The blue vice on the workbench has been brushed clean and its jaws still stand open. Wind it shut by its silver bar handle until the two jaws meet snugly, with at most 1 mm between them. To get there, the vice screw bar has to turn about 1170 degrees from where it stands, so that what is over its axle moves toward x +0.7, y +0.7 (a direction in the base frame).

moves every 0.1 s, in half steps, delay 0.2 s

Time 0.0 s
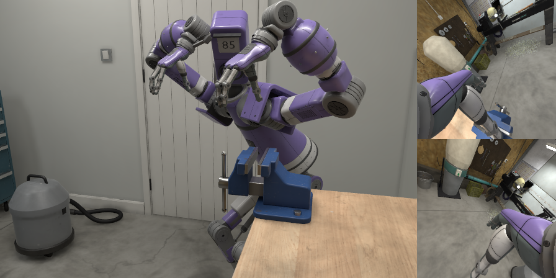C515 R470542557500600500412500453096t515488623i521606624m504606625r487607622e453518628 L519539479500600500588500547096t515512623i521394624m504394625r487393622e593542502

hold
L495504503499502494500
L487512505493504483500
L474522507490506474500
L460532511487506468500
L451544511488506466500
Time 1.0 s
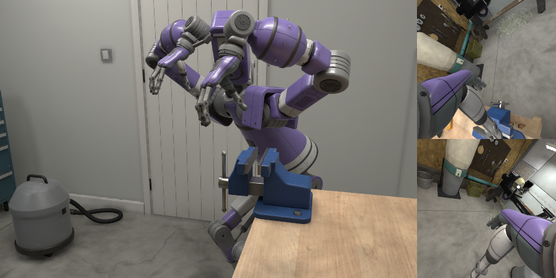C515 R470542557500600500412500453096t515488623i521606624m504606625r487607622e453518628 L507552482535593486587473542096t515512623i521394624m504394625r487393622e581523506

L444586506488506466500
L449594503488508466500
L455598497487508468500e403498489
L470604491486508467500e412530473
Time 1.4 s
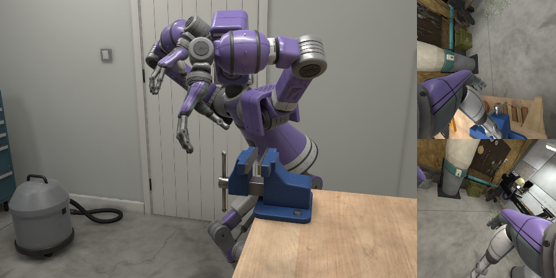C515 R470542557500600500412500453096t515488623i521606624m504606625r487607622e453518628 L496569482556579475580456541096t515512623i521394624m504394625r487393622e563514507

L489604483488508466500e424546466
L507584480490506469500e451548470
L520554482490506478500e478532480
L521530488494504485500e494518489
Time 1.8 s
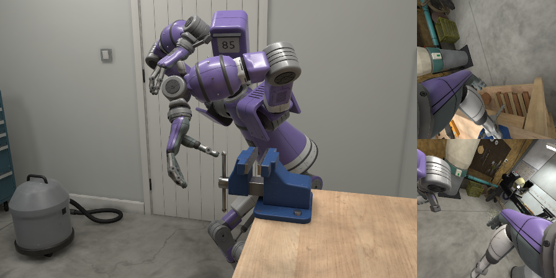C515 R470542556500600500412500453096t515488623i521606624m504606625r487607622e453518628 L494588479572560466569441542096t515512623i521394624m504394625r487393622e547522502

hold
hold
hold
L504498498
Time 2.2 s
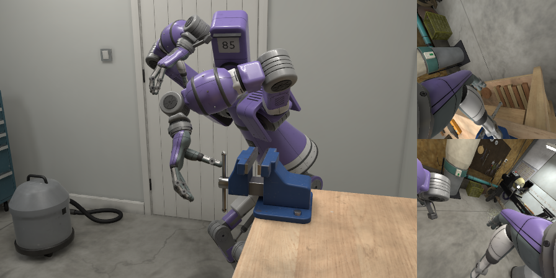C515 R470542557500600500412500453096t515488623i521606624m504606625r487607622e453518628 L496592478575554463566438542096t515512623i521394624m504394625r487393622e546524501

L516488487
L527478474
L530472463
L523472455
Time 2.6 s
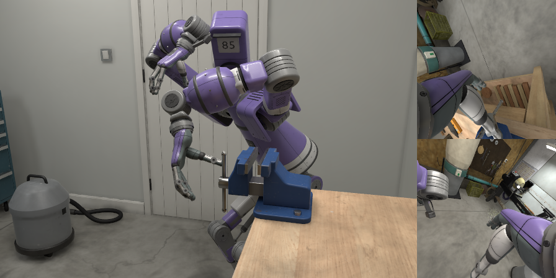C515 R470542557500600500412500453096t515488623i521606624m504606625r487607622e453518628 L499590475575555463566438542096t515512623i521394624m504394625r487393622e549524500

L501478431
L481488408
L475510409
L479534420t492495502
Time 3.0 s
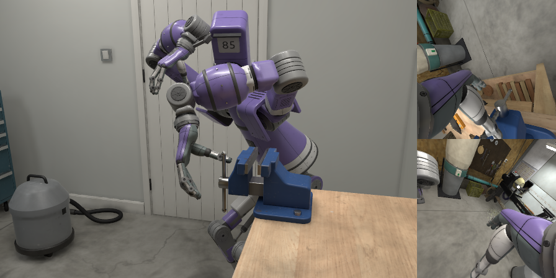C515 R470542557500600500412500453096t515488623i521606624m504606625r487607622e453518628 L500585462575555464566438542096t522517622i521394624m504394625r487393622e551526499

L483564441t491493502
L489582460t490492502
L498592488t492489503
L506596515t495488504
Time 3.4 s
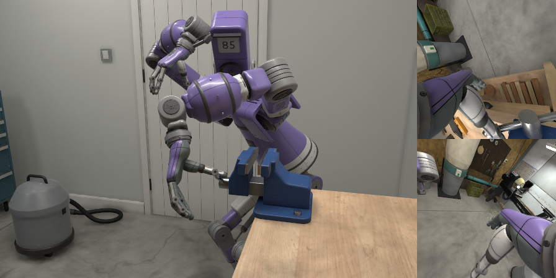C515 R470542557500600500412500453096t515488623i521606624m504606625r487607622e453518628 L497595449576554464565438543096t515519620i521394624m504394625r487393622e543531497

L515584544t500487504
L522566565t505487505
L527538583t509488505
L530508591t512491504
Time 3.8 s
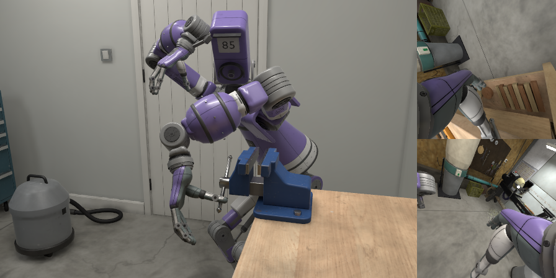C515 R470542557500600500412500453096t515488623i521606624m504606625r487607622e453518628 L499611456576554463565437542096t503512621i521394624m504394625r487393622e544535495

L528474588t514497503
L524446576t514505501
L517424552t515512499
L510412526t512518497
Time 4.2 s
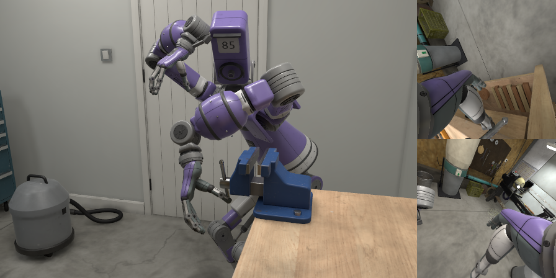C515 R470542556500600500412500453096t515488623i521606624m504606625r487607622e453518628 L504607472575555463566438541085t512494627i521394624m504394625r487393622e551531496

L503408496t507521495
L493414467t500523494
L486432441t493522493
L480454422t488518494
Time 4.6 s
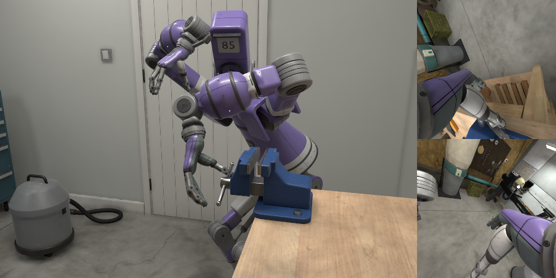C515 R470542557500600500412500453096t515488623i521606624m504606625r487607622e453518628 L505590472575555463566438542096t530506625i521394624m504394625r487393622e555525499

L475488413t486512495
L474516411
L480548422t485500500
L485570440t486494503
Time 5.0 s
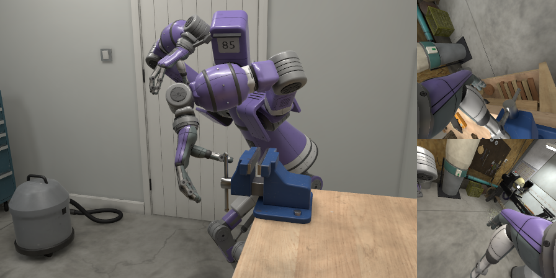C515 R470542557500600500412500453096t515488623i521606624m504606625r487607622e453518628 L500586456576555464566438543096t526526617i521394624m504394625r487393622e549527499

L494590469t488488505
L503600494t490487505
L512594526t494487505
L518580554t500486505
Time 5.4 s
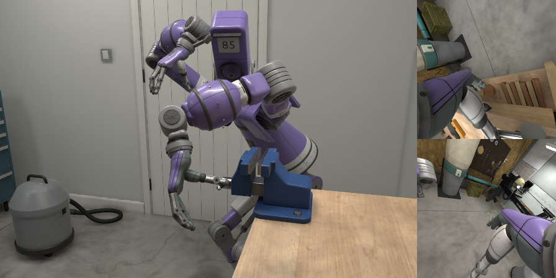C515 R470542557500600500412500453096t515488623i521606624m504606625r487607622e453518628 L498602449576554464565437543096t509522618i521394624m504394625r487393622e543533496

L525552575t505486506
L529526587t512489505
L529494589t516494504
L527466586t518499503
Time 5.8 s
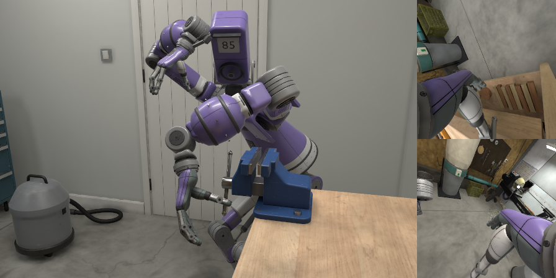C515 R470542556500600500412500453096t515488623i521606624m504606625r487607622e453518628 L503612461575554463566437542096t500507622i521394624m504394625r487393622e547534495

L522438570t515505501e540476510
L516418546t515513498
L506406515t510518496
L499408485t505523494
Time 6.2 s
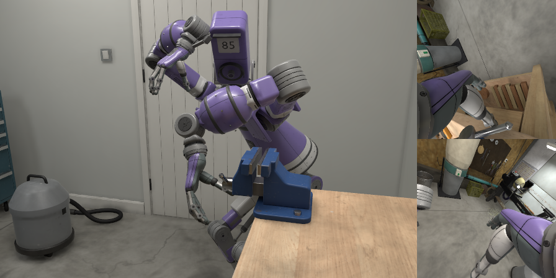C515 R470542556500600500412500453096t515488623i521606624m504606625r487607622e453518628 L507602474575555463567438541084t518493627i521394624m504394625r487393622e555530497

L489420456t497523493
L484438433t493522493
L478468419t488516495
L477498412t484510497
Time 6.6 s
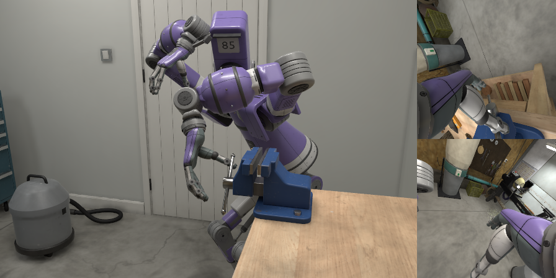C515 R470542557500600500412500453096t515488623i521606624m504606625r487607622e453518628 L505586467575555463566438543096t531513622i521394624m504394625r487393622e556526499

L477532417t484504499
L481554428t486498501
L488566449t489493502
L495562471t489491503
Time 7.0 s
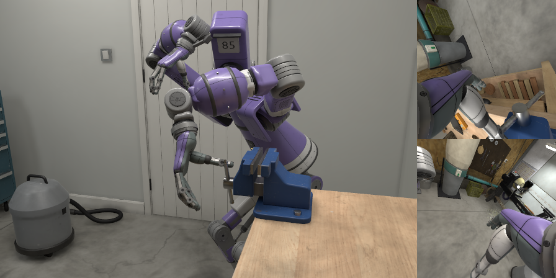C515 R470542557500600500412500453096t515488623i521606624m504606625r487607622e453518628 L500590451576554464565438543096t520524618i521394624m504394625r487393622e548529497

L498540488t492490503
Lt496490503
Lt500490503
Lt502491503
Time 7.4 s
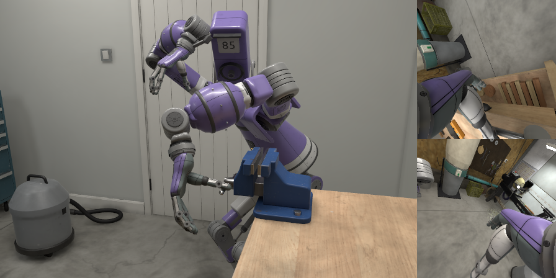C515 R470542557500600500412500453096t515488623i521606624m504606625r487607622e453518628 L500598447575554463566438542096t509516621i521394624m504394625r487393622e545533496

Lt504492503
Lt505492503
Lt505493503
Lt505494502
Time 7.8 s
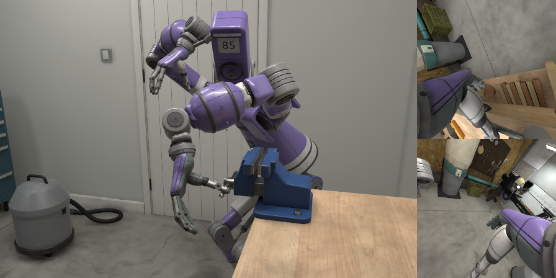C515 R470542557500600500412500453096t515488623i521606624m504606625r487607622e453518628 L500598447575555463566438542096t511510623i521394624m504394625r487393622e546533496

L500502500t505495502
L499518503t505496501
L502542508t505498501
L507562526
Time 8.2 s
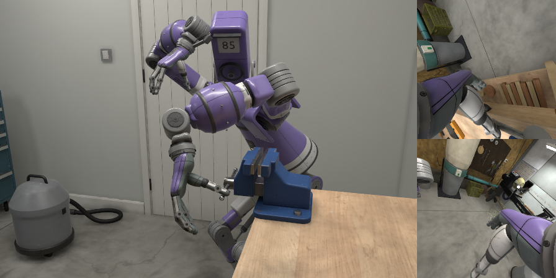C515 R470542557500600500412500453096t515488623i521606624m504606625r487607622e453518628 L500599447575555463566438542096t513509624i521394624m504394625r487393622e545533496

L516572546t507497501
L521560568t509498501
L527538583t511500501
L529504589t512502500
